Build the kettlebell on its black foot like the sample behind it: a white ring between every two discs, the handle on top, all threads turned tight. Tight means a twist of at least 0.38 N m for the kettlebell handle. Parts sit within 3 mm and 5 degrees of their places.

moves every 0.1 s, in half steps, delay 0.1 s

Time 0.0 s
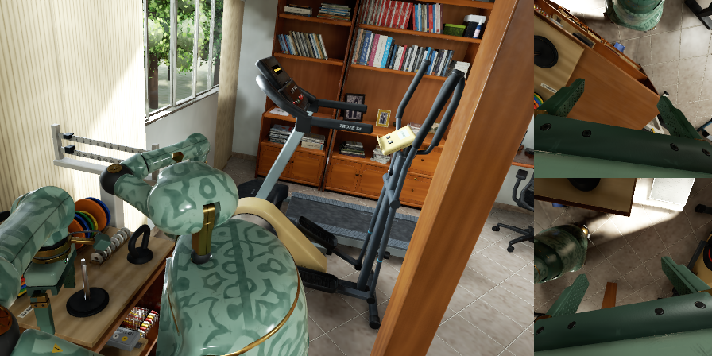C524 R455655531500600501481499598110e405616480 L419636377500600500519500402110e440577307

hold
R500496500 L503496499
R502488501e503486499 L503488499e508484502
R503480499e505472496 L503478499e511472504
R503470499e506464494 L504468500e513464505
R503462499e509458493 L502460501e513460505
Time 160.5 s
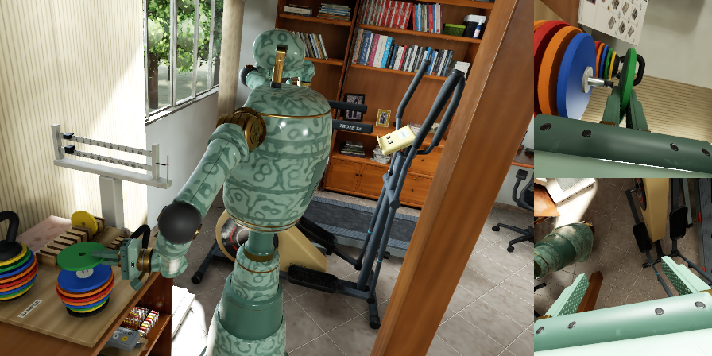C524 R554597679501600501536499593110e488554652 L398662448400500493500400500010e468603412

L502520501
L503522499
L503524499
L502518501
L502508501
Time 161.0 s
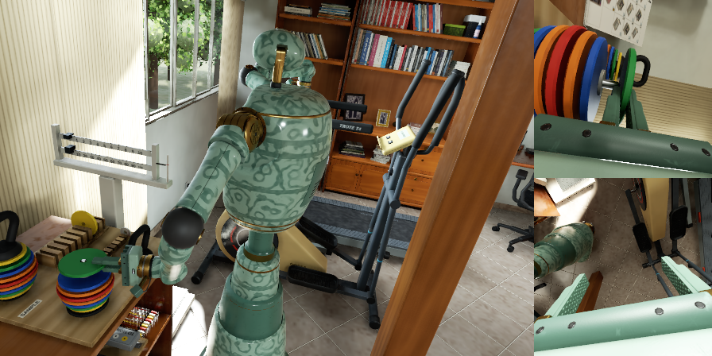C524 R554597679501600501536499593110e488554652 L398668448400500493500400500010e469608414

L500504500500500500510
hold
hold
hold
hold
hold
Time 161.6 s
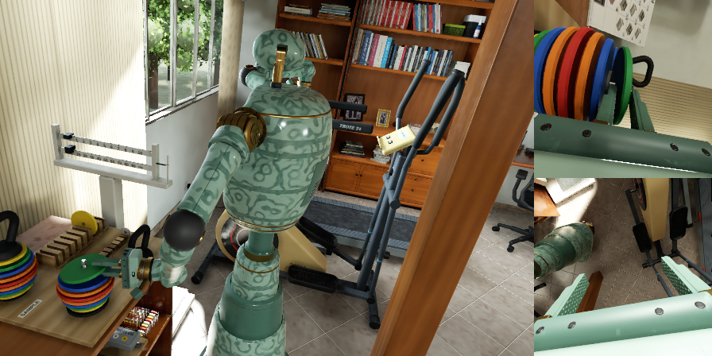C524 R554597679501600501536499593110e488554652 L398670448400500493500400500020e469609415

L518496501
L536496503
L548496505
L552492514499502497500e507492492
L538484546502510480500
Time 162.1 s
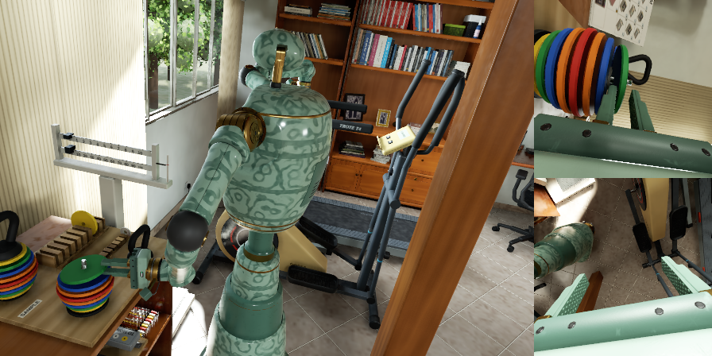C524 R554597679501600501536499593110e488554652 L406670449400502494498400500021e472608414

L520476579504516465500
L507474602504520454500
L500476614504522449500
L495478622503524448500
L488482626502522450500
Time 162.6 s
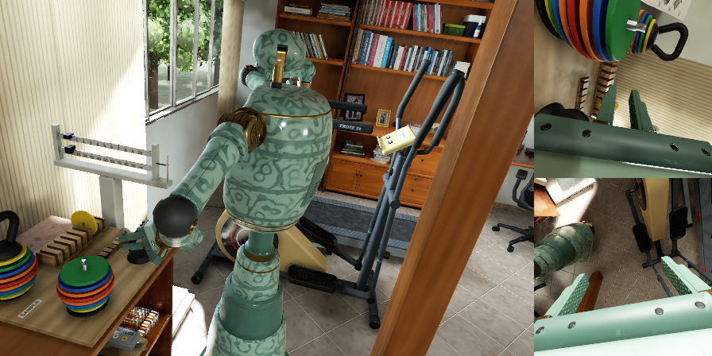C524 R554597680501600501536499593110e488554652 L409664473408537510463407500020e465599411

L480488628502520450500e454520531
L472498625503520448500e442532547
L464510620504520446500
L456522613503518444536
L449534602504514442500
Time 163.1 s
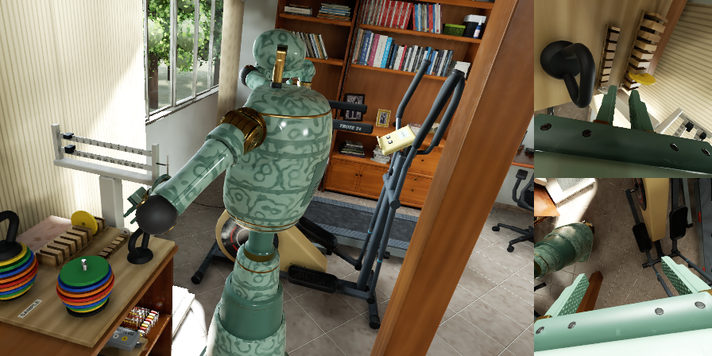C524 R554597680501600501536499593110e488555652 L402664507439575525424435510020e452605421

L447548590504512442500
L448566572504512442500
L454578559506510443500
L464584546504508449500
L476588537505506456500
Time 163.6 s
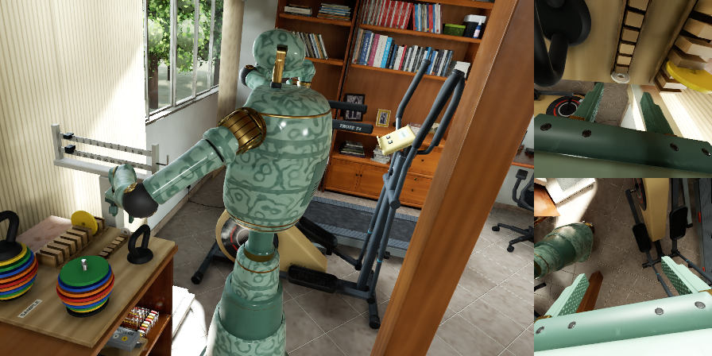C524 R554597680501600501536499593110e488554652 L388680529489594533403482519056e434613448

L489574526503502472500
L500552516501500487500
L504530505
L504512498
hold
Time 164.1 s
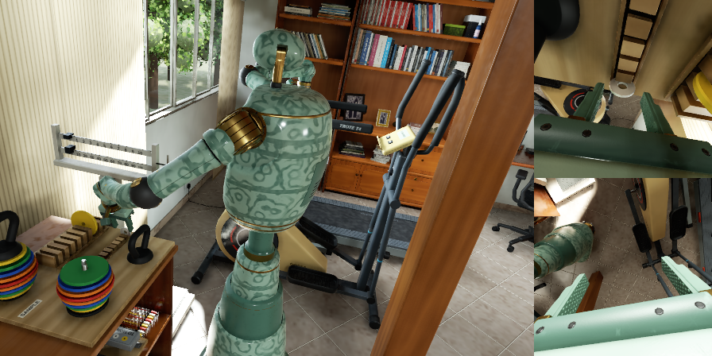C524 R554597680501600501536499593110e488554652 L386694535507593535402500521056e431618468

L499502497
hold
hold
L502508501
L501518505
